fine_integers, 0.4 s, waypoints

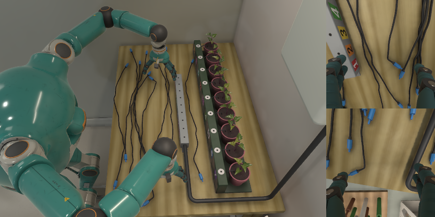R 480 -215 78, 1 0 -100, 97 26 1, 126, tips 0 -74 146, 12 72 147, -12 72 147. L 478 333 78, 0 0 -100, -97 26 0, 126, tips 0 75 145, 12 -74 146, -12 -74 147. Base. Camera 462 -614 1009, 2 62 -78, 100 -4 -1
47990,-21466,7837,19103,24871,74,12610,0,-7392,14615,1152,7186,14736,-1151,7229,14744,47809,33316,7778,19128,-24901,3,12610,0,7515,14529,1151,-7392,14636,-1152,-7370,14666,0,0,0

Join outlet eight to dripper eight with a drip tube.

48092,-20280,9438,19128,24241,428,10893,0,-6239,14579,1151,6180,14688,-1152,6116,14680,48099,33715,8778,18930,-24867,-364,12610,0,7519,14524,1152,-7431,14620,-1151,-7409,14650,7,1,0
